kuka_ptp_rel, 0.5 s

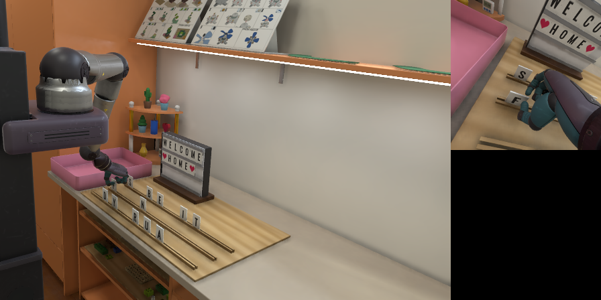R joints -44 92 18 81 48 -51 -5, 401 404 48, 11 23 -97, 99 -8 9, 6, tips 18 32 107, 18 62 108, 6 44 74, -10 40 66, -21 40 59. Torso joints 965. Base. Camera -298 -1041 696, 64 71 -28, 75 -65 8

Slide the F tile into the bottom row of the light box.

GRIP(0.0)
SET_thumb({thumb_x 0.0, thumb_y 2.5, thumb_z 0.0})
SET_index({index_x 0.7, index_y -7.7, index_z 0.2})
